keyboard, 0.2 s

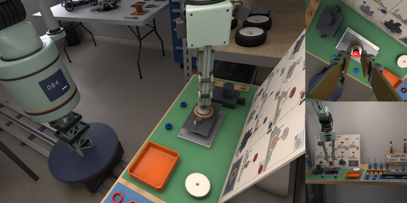R 89 351 423, 0 100 0, -11 0 -99, 29. Camera 475, -10 65 76, 99 15 0

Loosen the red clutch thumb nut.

> q1 x16
